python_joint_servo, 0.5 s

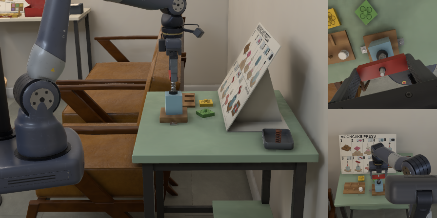R joints -13 25 81 0 74 25, 488 104 150, -1 0 -100, -20 -98 0, 83. Torso joints 420. Camera 94 -1392 566, 22 92 -33, 97 -24 -2
arm.servo_j([-0.235, 0.438, 1.420, 0.002, 1.289, 0.434])
arm.gripper.move(0.083)
torso.move(0.420)

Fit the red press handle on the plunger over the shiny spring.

arm.servo_j([-0.236, 0.437, 1.423, 0.002, 1.288, 0.435])
arm.gripper.move(0.097)
